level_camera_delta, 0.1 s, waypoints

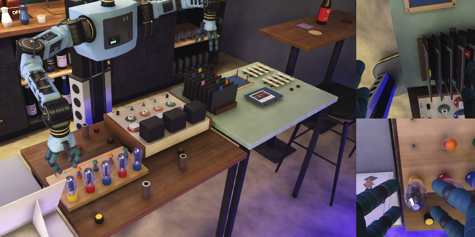R -338 796 908, 0 100 0, 79 0 61, 36, tips 19 -27 131, 19 26 131, -19 26 131, -19 -26 131. L 195 646 1765, 0 100 0, 54 0 -84, 112, tips 19 66 131, 19 -66 131, -19 -66 131, -19 66 131. Base. Camera 952, 4 54 84, 100 -7 0

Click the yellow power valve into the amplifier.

R510510490500500499504t500499500i500502500m500502500r500498500 L500500500 B500500500
